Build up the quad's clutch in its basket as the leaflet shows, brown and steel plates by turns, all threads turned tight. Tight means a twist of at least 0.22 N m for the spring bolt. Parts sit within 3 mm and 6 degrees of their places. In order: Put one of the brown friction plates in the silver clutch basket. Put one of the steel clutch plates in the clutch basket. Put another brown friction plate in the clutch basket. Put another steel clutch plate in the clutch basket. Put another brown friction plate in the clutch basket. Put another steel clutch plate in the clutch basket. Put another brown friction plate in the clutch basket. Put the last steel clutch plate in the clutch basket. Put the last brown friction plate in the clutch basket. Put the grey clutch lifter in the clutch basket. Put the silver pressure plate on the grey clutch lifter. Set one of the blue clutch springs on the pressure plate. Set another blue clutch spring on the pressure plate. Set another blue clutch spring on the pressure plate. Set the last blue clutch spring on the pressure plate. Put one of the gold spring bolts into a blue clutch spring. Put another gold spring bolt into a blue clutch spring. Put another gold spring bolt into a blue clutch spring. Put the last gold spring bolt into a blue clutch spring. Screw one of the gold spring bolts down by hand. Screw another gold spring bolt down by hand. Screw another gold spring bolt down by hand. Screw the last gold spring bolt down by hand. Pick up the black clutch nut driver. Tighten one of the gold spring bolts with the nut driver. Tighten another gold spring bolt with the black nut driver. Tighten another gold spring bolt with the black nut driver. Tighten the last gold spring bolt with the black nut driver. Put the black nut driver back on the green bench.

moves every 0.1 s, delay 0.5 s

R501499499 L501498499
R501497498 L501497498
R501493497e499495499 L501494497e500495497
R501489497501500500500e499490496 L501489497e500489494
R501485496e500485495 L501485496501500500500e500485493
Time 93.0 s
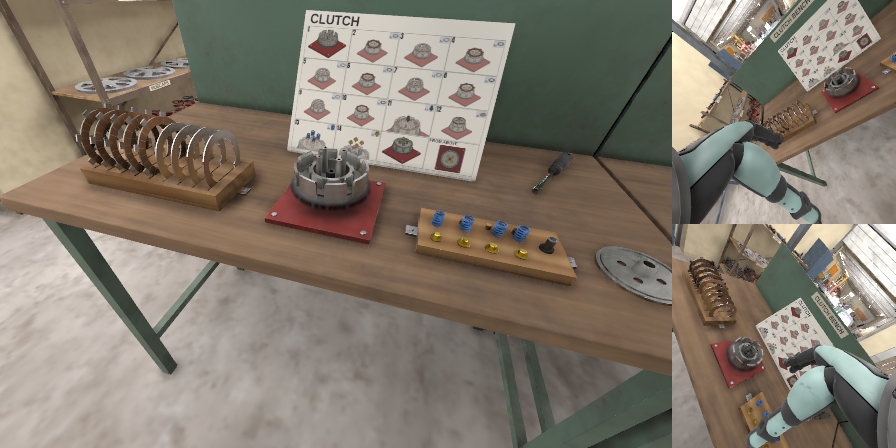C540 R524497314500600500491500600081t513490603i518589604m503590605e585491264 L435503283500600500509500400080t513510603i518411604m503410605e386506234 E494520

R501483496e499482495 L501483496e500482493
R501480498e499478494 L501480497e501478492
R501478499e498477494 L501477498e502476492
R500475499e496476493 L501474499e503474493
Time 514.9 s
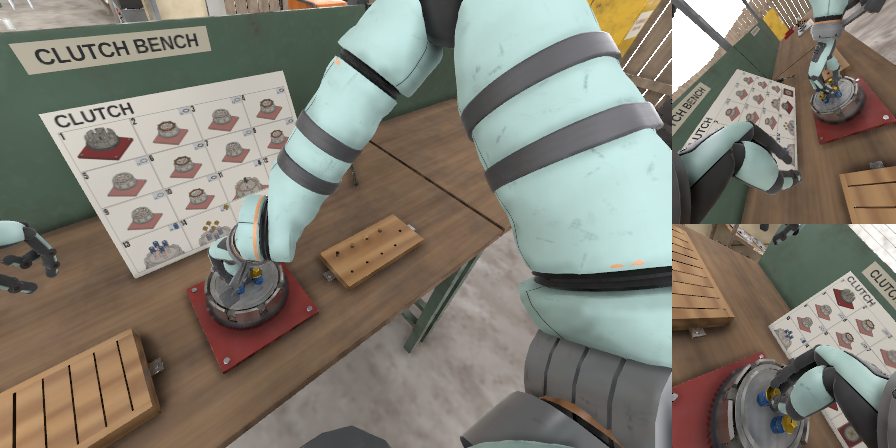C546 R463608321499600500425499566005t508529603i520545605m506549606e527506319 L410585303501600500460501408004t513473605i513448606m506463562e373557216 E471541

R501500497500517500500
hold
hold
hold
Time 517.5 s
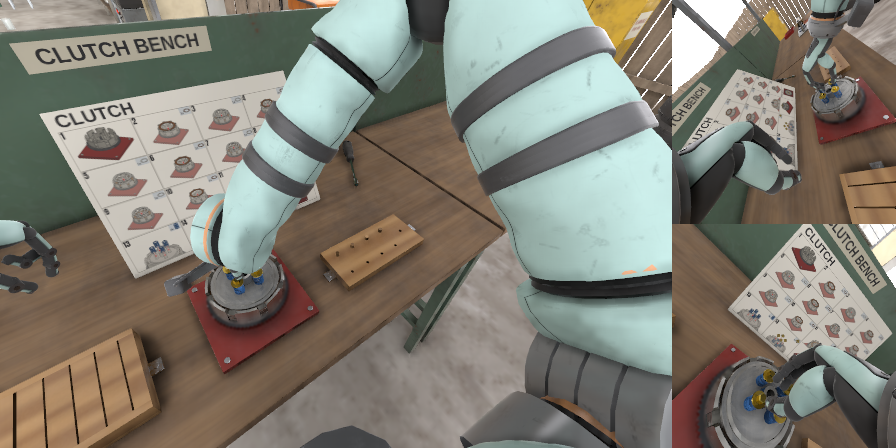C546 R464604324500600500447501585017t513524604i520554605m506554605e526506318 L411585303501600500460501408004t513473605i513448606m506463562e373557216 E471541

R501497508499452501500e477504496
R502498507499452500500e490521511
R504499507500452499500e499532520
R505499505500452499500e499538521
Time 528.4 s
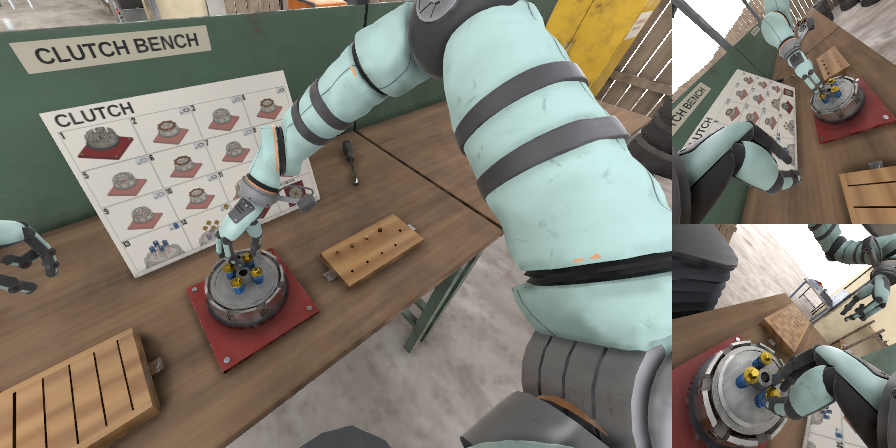C546 R465608333500600500428500431014t513525605i521551606m505552605e530517326 L411584303501600500460501408004t513473605i513448606m506463562e373557216 E471541

R502500500500522500500
R502500500501540500500t500507498i499495498m500493497
R501500500501551500500t501508497i499494498
R501500500500555501500t501509497m500492496e533479502
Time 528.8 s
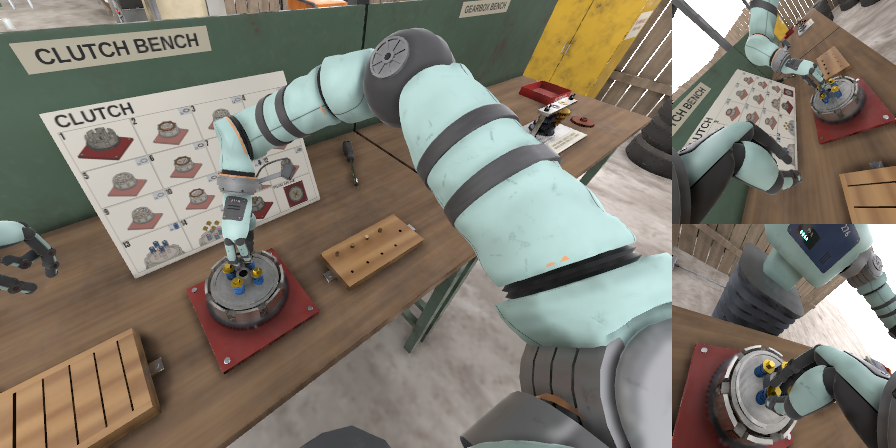C545 R466608333500600500494500400010t513526604i520547606m505551606e521529328 L411585303501600500460501408004t513473605i513448606m506463562e374557216 E471541

R501500500500556501500
R501500500499556500500
R501500500499555500500t502511497m499491496
R501499500500556501500t502512496i498494498
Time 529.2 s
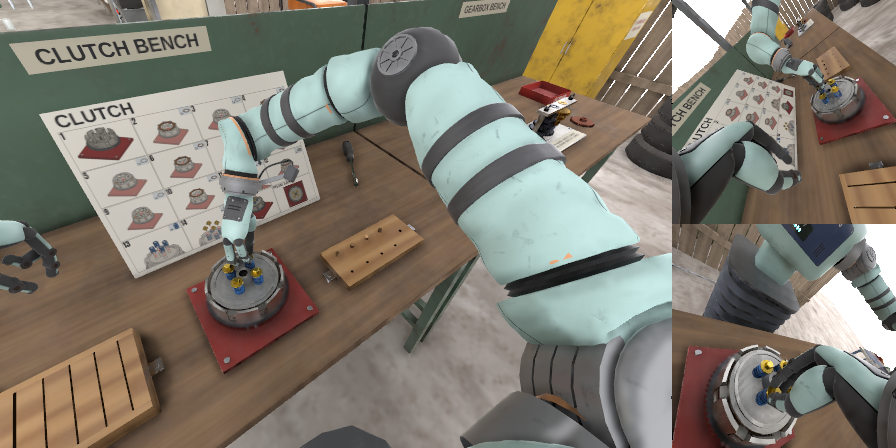C545 R466608333501600500471501404007t513529604i520547605m505550606e526527329 L411584303501600500460501408004t513473605i513448606m506463562e373557216 E471541

R501499500500556500500t502513496m499490496
R502500500500556500500t502515495i498493497m499490495
R502499500500556500500e469486480
R502499500500556500500t503516494i498492497m499489495e473497487
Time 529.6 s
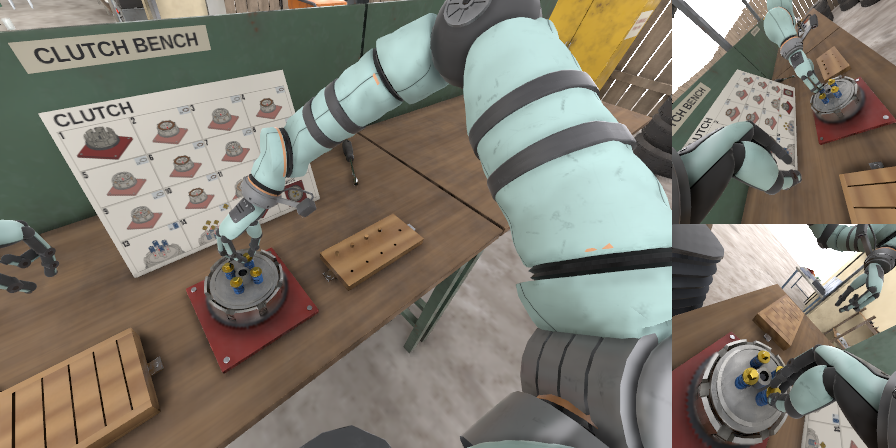C546 R465608333500600500410500457006t512529604i520546605m506550606e537516328 L410584303501600500460501408004t513473605i513448606m506463562e373557216 E471541

R502499500500555500500t503518493m499488494e477507495
R502499500500555500500e477514499
R502500499500553499500t502513496i499494498m499492496e471510492
R503500498500544499500t500504499i500498499m500498499
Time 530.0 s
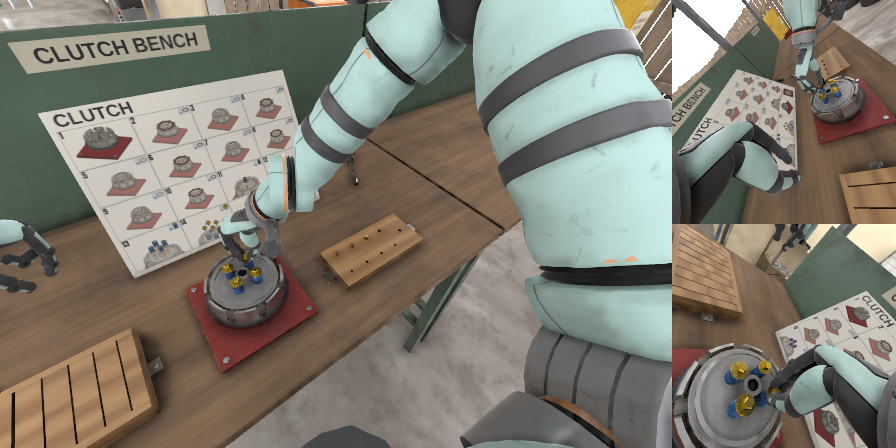C546 R465608333500600500408500538006t513529604i520545605m506549606e531505320 L410584303501600500460501408004t513473605i513448606m506463562e373557216 E471541

R502500498500529500500t500499500i500501500m500501500
R502500498500504500500t500498500i500502500m500501500
R503500499500479500500t500497500i500503500m500502500
R503500499499461500500t500497500i500503500m500502500e541511532
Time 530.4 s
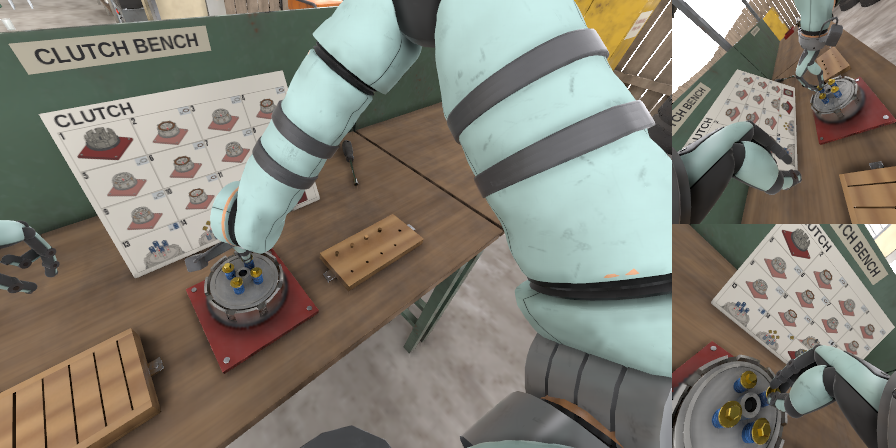C545 R465608334499600500466500594005t513529604i520545605m505549606e521507317 L410584303501600500460501408004t513473605i513448606m506463562e373557216 E471541

R503500499500451500500t500496500i500505500m501504500
R503500500500447501500m501504500
R502499500500445500500t500499500i499504500
R502499499500445500500i500502500m500501500
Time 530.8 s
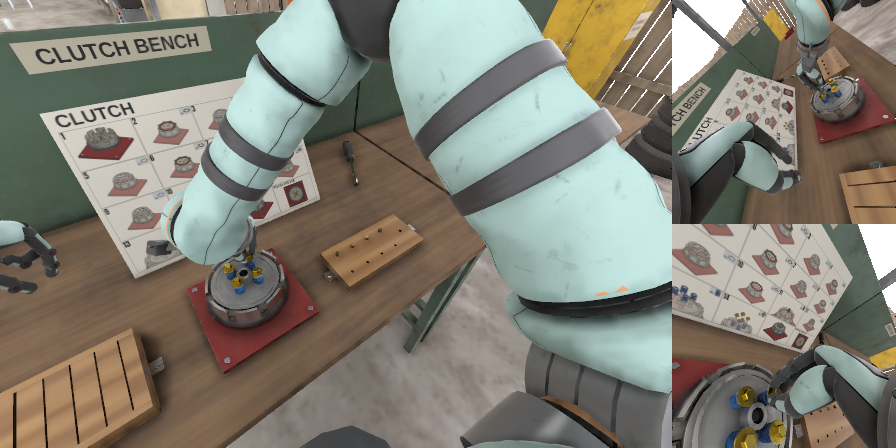C545 R465608334500600500505500600008t513528604i520546605m505551606e513507312 L411585303501600500460501408004t513473605i513448606m506463562e374557216 E471541

R502499499500446500500t500501500i500499500e506490496
R501498499500446501500i500499500
R500497500499446501500i500498500e466487484
R500497500499446500500i500499500e477506497
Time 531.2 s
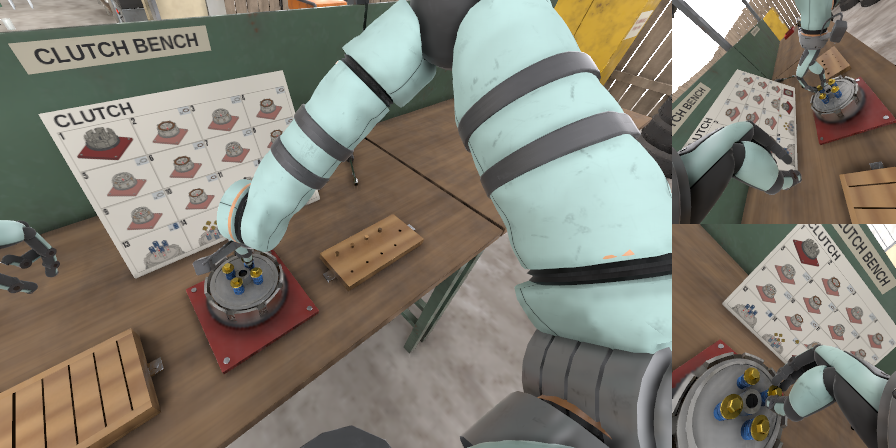C546 R465608333500600500440500580015t513524604i520551605m506554606e532512325 L410584303501600500460501408004t513473605i513448606m506463562e373557216 E471541

R503499499500445499500t500503500i500497500m500494499e489523510
R504500500500446500500t500499500i500495500m500493499e494533516
R503500500499447500500i500495500m500493499e493542518
R502499500500446499500i500495500m500494500e483540511
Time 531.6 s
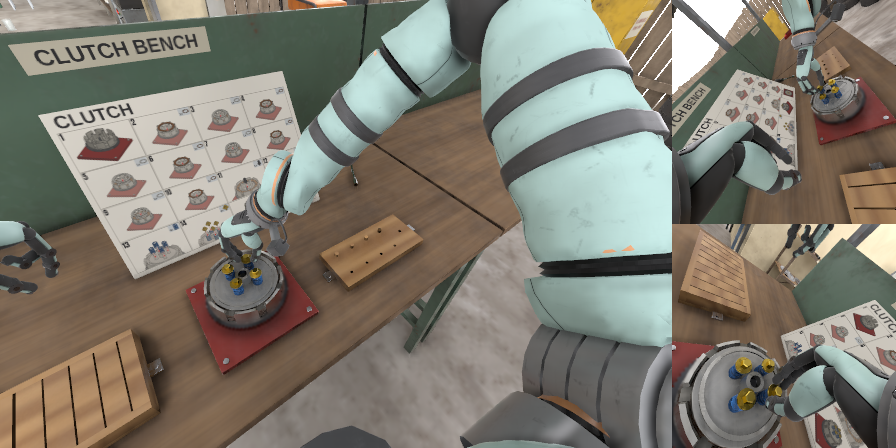C546 R465609333500600501400500508016t513524604i520552605m506556606e535510324 L410585303500600500460501408004t513473605i513448606m506463562e373557216 E471541

R502499501501449499500i500494499m500499499
R501500500500458499500t500507498i499496498m499495497
R501501500500472500500t500510498i498496498m499493497
R501500500500498501500t501510498i498496498m500493497
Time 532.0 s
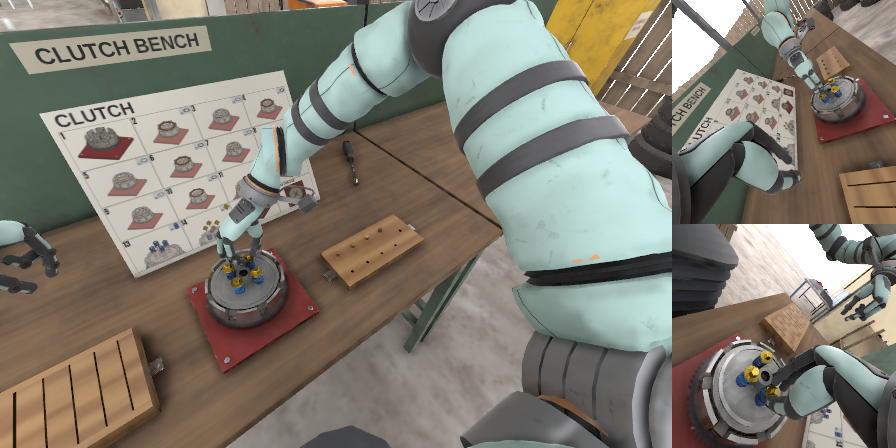C546 R465608333499600500427500431012t513526604i520549605m506551606e530516326 L411585303501600500460501408004t513473605i513448606m506463562e373557216 E471541

R501500501500522500500t501508498
R501500501500540500500t501508498i499494498m500493497
R501500500501551501500t501509497e535481506
R502500500501555501500t501510497i498493497m499491496
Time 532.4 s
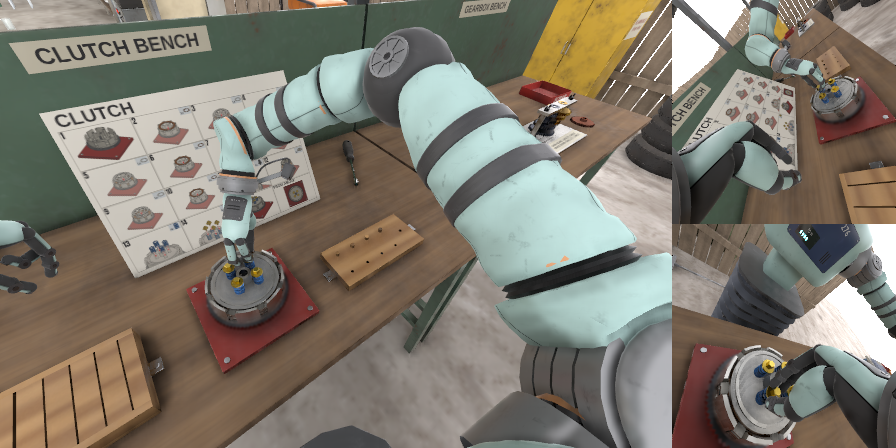C545 R466608333501600500494500400010t513525604i521545606m505550606e521529328 L411584303501600501460501408004t513473605i513448606m506463562e374557216 E471541

R502500500500556500500t501511496
R501500500499556500500t502512496i498493497
R501500500499556501500t502513495i498492497m500490495
R502499500500556501500
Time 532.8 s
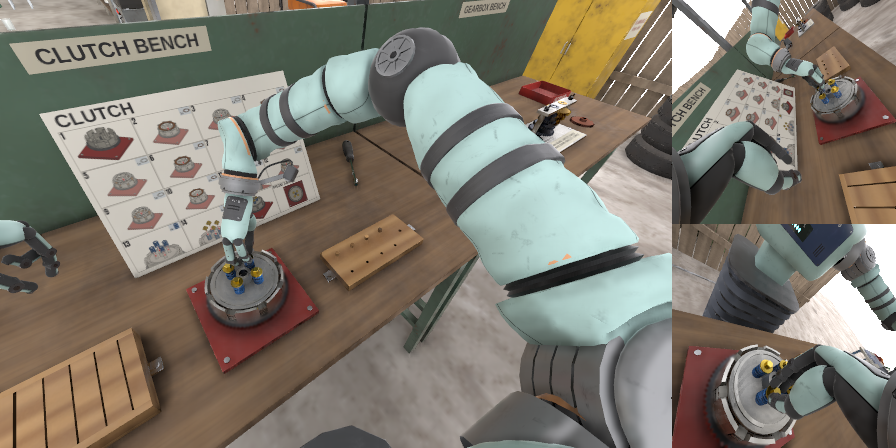C545 R465608333501600500471500404007t513529603i520546605m506550606e525527329 L411584303501600500460501408004t513473605i513448606m506463562e373557217 E471541

R502500499500556500500t502516494i497490496m499489495
R502500499499555500500
R502499499500555500500e469487481
R502499500500556500500e472497487
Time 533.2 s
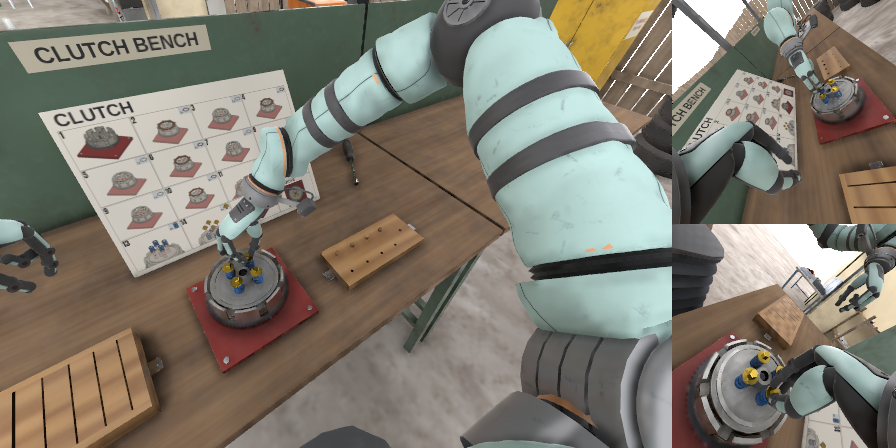C546 R465608333500600500410501457006t512529604i520546605m505549606e537516328 L410584303501600500460501408004t513473605i513448606m506463562e373557216 E471541

R502500500500556499500e476507495
R503500499499556499500e477514499
R503500498499553499500t502512496i499494498m501493497e471511493
R502500497500544499500t500503499i500498499m500498499
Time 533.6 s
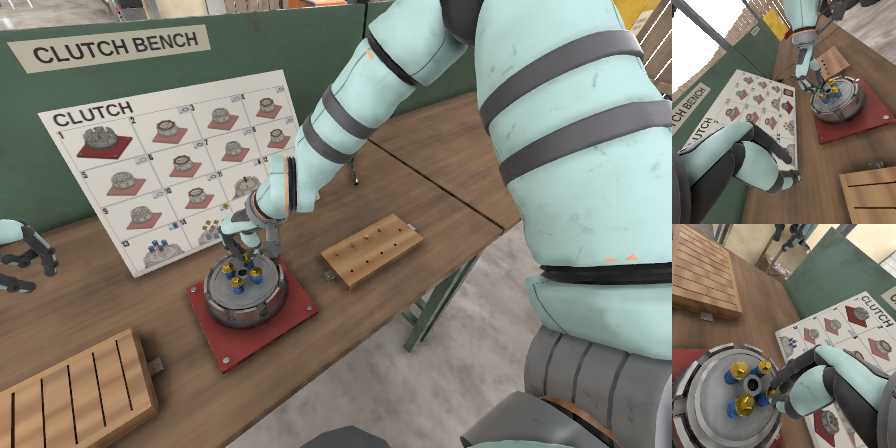C546 R465608333499600500408499538006t512529603i520545605m504549606e532505320 L411584303501600500460501408004t513473605i513448606m506463562e373557216 E471541

R502500497500532500500t500499500i500501500m500501500
R502500497500517500500t500498500i500502500m499501500
R503500498500506500500t501497500i500502500m500501499
R503500499t500497500i500502500m500501499
